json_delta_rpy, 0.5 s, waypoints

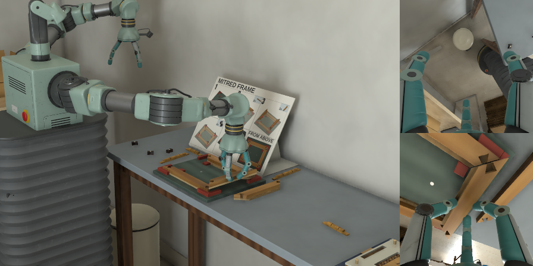R 428 -549 54, 0 1 -100, 0 -100 -1, 32, tips 0 -28 147, 16 12 146, -19 13 145. L 521 242 291, 0 0 -100, 0 -100 0, 142, tips 0 82 147, 71 -41 147, -71 -41 147. Base. Camera -767 -1906 816, 58 75 -32, 79 -61 1

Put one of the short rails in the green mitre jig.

{"right": {"position": {"x": -0.1, "y": 5.3, "z": -7.9}, "rotation": {"roll": 0.4, "pitch": 0.1, "yaw": 0.0}, "grip": 0.12, "thumb": {"thumb_x": 0.0, "thumb_y": 7.9, "thumb_z": -2.5}, "index": {"index_x": -3.0, "index_y": -5.5, "index_z": -1.3}, "middle": {"middle_x": 1.2, "middle_y": -3.7, "middle_z": -1.0}}, "left": {"position": {"x": 0.1, "y": -0.2, "z": 0.0}, "rotation": {"roll": -0.1, "pitch": 0.0, "yaw": 0.0}}}
